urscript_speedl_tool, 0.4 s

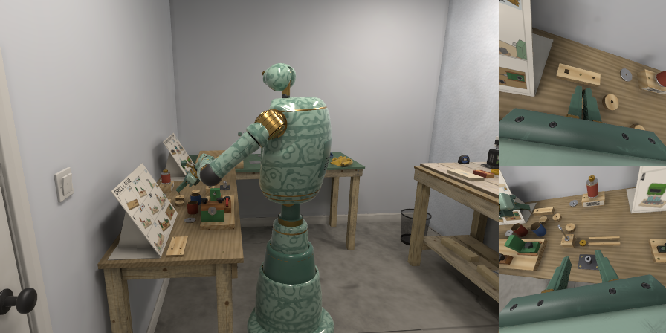R -104 438 1940, -73 63 -26, -32 2 95, 46. L -368 518 1591, -71 69 9, -1 -14 99, 5. Base. Camera 619, 0 24 97, 100 1 0

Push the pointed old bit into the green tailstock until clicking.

speedl(in_tool([0.019, -0.074, 0.052, 0.28, 0.02, -0.22]), a=5) # right
rq_move(149) # right
speedl(in_tool([-0.031, -0.029, -0.049, 0.09, -0.20, -0.31]), a=5) # left
rq_move(255) # left
set_base([0.000, 0.000, 0.000])
